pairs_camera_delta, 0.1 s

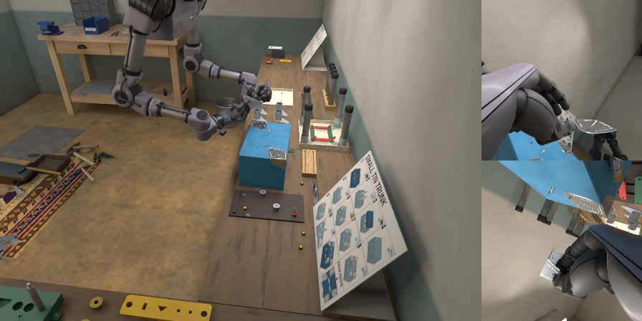R 31 -242 1367, 61 -77 -19, 52 21 83, 0, tips 15 41 123, 21 51 125, 5 51 124, -12 43 56, -28 41 50. L 83 -290 1472, -22 49 -84, -88 27 39, 16, tips 15 -31 124, 22 -63 125, 5 -63 125, -11 -40 66, -27 -38 60. Base. Camera 1623, 0 -84 -55

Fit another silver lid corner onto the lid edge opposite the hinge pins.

R: position x=+0 y=+2 z=+6 rotation rx=+11.1 ry=-6.6 rz=+1.2 thumb thumb_x=+5 thumb_y=+27 thumb_z=-13 index index_x=-1 index_y=-18 index_z=-9 middle middle_x=+0 middle_y=-12 middle_z=-7 ring ring_x=+0 ring_y=+0 ring_z=+0 little little_x=+0 little_y=+0 little_z=+0 | L: position x=-1 y=-2 z=-1 grip=-1 thumb thumb_x=+0 thumb_y=+0 thumb_z=+0 index index_x=+0 index_y=+1 index_z=-1 middle middle_x=+0 middle_y=+0 middle_z=+0 ring ring_x=+0 ring_y=+0 ring_z=+1 little little_x=+0 little_y=+0 little_z=+0 | base forward=+0 left=+0 turn_left=+0.0
